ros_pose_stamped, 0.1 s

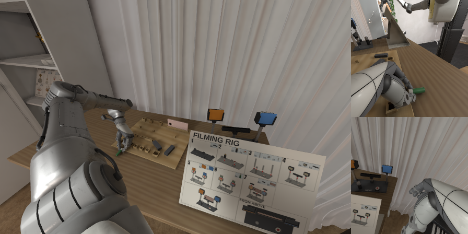R 649 -146 320, -10 28 -95, 98 21 -4, 104, tips 9 -10 133, 25 112 135, 7 113 135, -11 113 131. L 269 671 18, -49 -18 -86, -39 92 4, 1, tips 16 -37 134, 18 -62 135, 7 -47 75, -11 -44 66. Base. Head 46 33. Camera 121 72 588, 58 61 -55, 72 -69 0
right_pose: {position: {x: 0.6486, y: -0.1465, z: 0.3203}, orientation: {x: -0.622, y: -0.769, z: -0.079, w: 0.128}}
right_gripper: {position: 0.1037}
right_thumb: {thumb_x: 0.0088, thumb_y: -0.0100, thumb_z: 0.1331}
right_index: {index_x: 0.0249, index_y: 0.1123, index_z: 0.1349}
right_middle: {middle_x: 0.0065, middle_y: 0.1127, middle_z: 0.1353}
right_ring: {ring_x: -0.0114, ring_y: 0.1131, ring_z: 0.1313}
left_pose: {position: {x: 0.2692, y: 0.6715, z: 0.0177}, orientation: {x: 0.198, y: -0.942, z: 0.037, w: 0.267}}
left_gripper: {position: 0.0014}
left_thumb: {thumb_x: 0.0163, thumb_y: -0.0370, thumb_z: 0.1340}
left_index: {index_x: 0.0176, index_y: -0.0622, index_z: 0.1351}
left_middle: {middle_x: 0.0070, middle_y: -0.0470, middle_z: 0.0745}
left_ring: {ring_x: -0.0107, ring_y: -0.0436, ring_z: 0.0662}
base: {forward: 0.0000, left: 0.0000, turn_left: 0.000}
head: {pan: 0.809, tilt: 0.572}

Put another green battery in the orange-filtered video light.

right_pose: {position: {x: 0.6487, y: -0.1467, z: 0.3203}, orientation: {x: -0.622, y: -0.769, z: -0.079, w: 0.128}}
left_pose: {position: {x: 0.2691, y: 0.6715, z: 0.0177}, orientation: {x: 0.198, y: -0.942, z: 0.037, w: 0.267}}
left_gripper: {position: 0.0000}
left_thumb: {thumb_x: 0.0163, thumb_y: -0.0430, thumb_z: 0.1320}
left_index: {index_x: 0.0176, index_y: -0.0562, index_z: 0.1331}
left_middle: {middle_x: 0.0070, middle_y: -0.0470, middle_z: 0.0716}
left_ring: {ring_x: -0.0107, ring_y: -0.0441, ring_z: 0.0632}
